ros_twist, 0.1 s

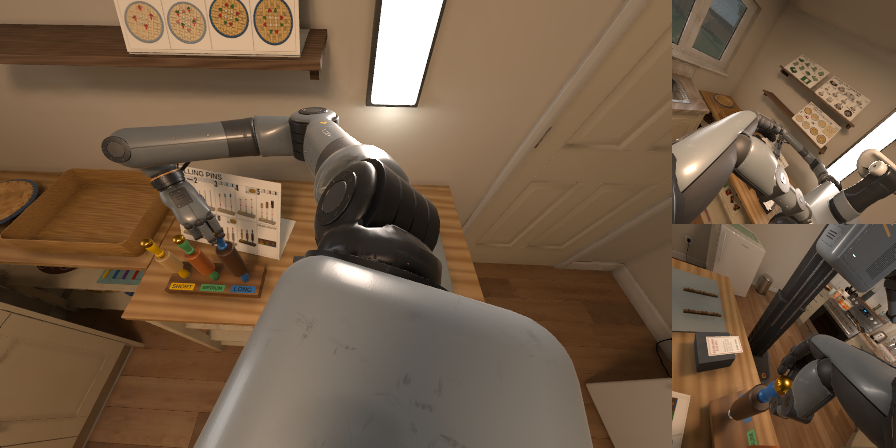R 482 -302 328, 0 1 -100, -84 54 0, 33, tips 16 21 123, 26 71 124, 6 71 124, -13 40 67. L 168 293 835, -27 -93 -24, -96 28 -1, 96, tips 17 13 122, 29 -106 123, 6 -107 125, -18 -107 121. Base. Head -71 54. Camera 73 -70 834, 19 -56 -81, -95 -32 0

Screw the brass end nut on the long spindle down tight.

right_twist: {linear: {x: 0.008, y: 0.006, z: 0.000}, angular: {x: 0.00, y: 0.00, z: -0.08}}
right_gripper: {position: 0.030}
right_thumb: {thumb_x: 0.000, thumb_y: 0.035, thumb_z: 0.000}
right_index: {index_x: -0.005, index_y: -0.024, index_z: 0.000}
right_middle: {middle_x: 0.000, middle_y: -0.025, middle_z: 0.000}
right_ring: {ring_x: 0.000, ring_y: 0.000, ring_z: 0.000}
left_twist: {linear: {x: 0.000, y: 0.000, z: 0.000}, angular: {x: 0.00, y: 0.00, z: 0.00}}
left_gripper: {position: 0.096}
left_thumb: {thumb_x: 0.000, thumb_y: 0.000, thumb_z: 0.000}
left_index: {index_x: 0.000, index_y: 0.000, index_z: 0.000}
left_middle: {middle_x: 0.000, middle_y: 0.000, middle_z: 0.000}
left_ring: {ring_x: 0.000, ring_y: 0.000, ring_z: 0.000}
cmd_vel: {linear: {x: 0.000, y: 0.000}, angular: {z: 0.00}}
head: {pan: 0.00, tilt: 0.00}
